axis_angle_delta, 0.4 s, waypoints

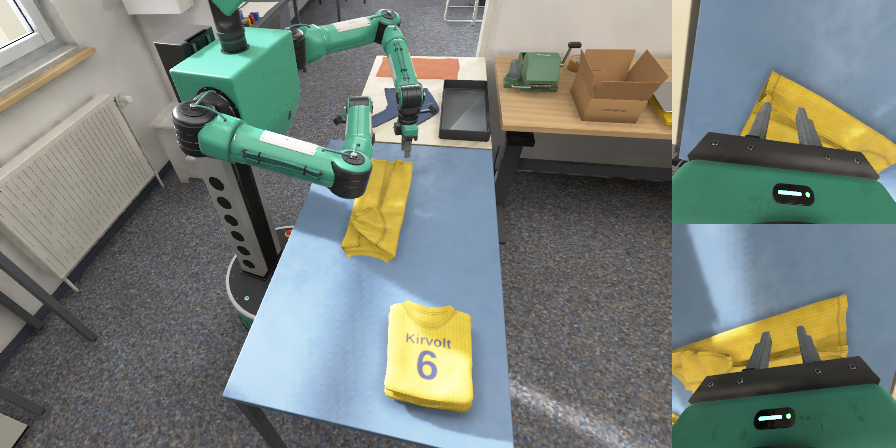R 356 163 91, 2 0 -100, -2 100 0, 38. L 487 266 90, 0 -3 -100, 48 -88 3, 37. Base. Camera 756 -856 910, -32 61 -72, 92 39 -8

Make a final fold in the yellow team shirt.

right position: -0.4 9.4 -2.3; rotation: 0.03 -0.21 0.98 8.7
left position: 0.2 1.7 -2.1; rotation: 0.03 0.10 -0.99 19.2
base: 0.0 0.0 0.0
